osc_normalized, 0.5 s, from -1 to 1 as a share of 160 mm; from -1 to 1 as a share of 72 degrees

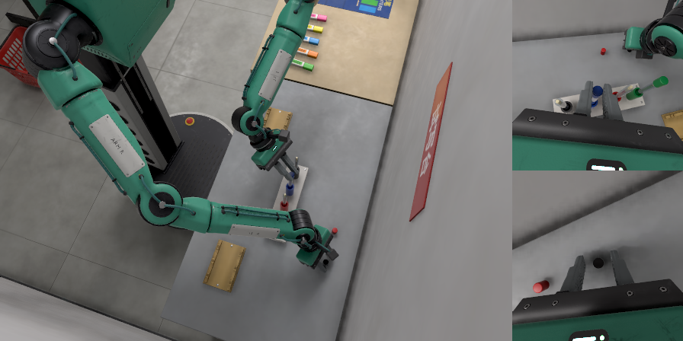R 790 -295 874, 50 -7 -87, -13 -99 1, 40. L 602 -137 1021, 69 -16 -70, -22 -98 0, 16. Base. Camera 758 -579 2142, -21 34 -92, 90 43 -4

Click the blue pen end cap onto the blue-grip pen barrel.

[0.001, 0.002, -0.015, 0.000, 0.000, 0.000, 0.27, -0.001, 0.002, -0.105, 0.000, 0.000, 0.000, 1.00, 0.000, 0.000, 0.000]
